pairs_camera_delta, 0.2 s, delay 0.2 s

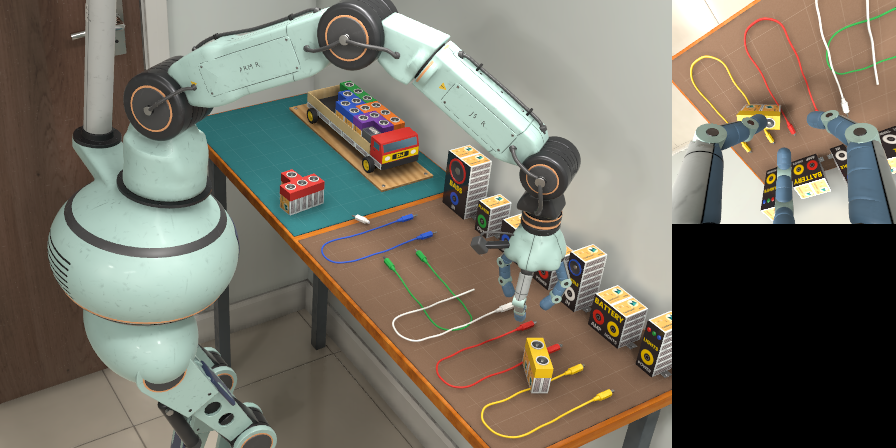R 305 125 1582, -3 82 57, 43 -50 75, 50, tips 0 -30 147, 33 19 147, -27 16 147. Base. Camera 1104, 4 -83 -56

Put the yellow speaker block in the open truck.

position x=+15 y=+42 z=-13 rotation rx=-0.5 ry=+0.8 rz=+0.3 grip=-1 index index_x=+0 index_y=+0 index_z=+0 middle middle_x=+0 middle_y=+0 middle_z=+0
